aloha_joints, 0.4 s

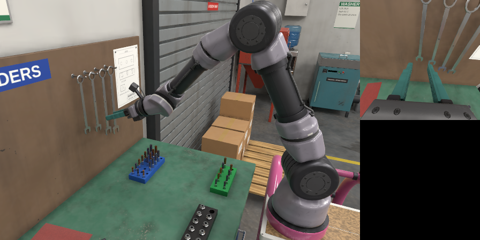R joints 74 22 -22 118 -8 -32 -152, 200 -799 374, 0 -92 -39, -100 0 0, 36. Camera 938 -203 766, -84 -35 -41, -40 92 2
[1.298, 0.387, -0.381, 2.055, -0.143, -0.556, -2.647, 0.45]

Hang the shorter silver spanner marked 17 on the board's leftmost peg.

done
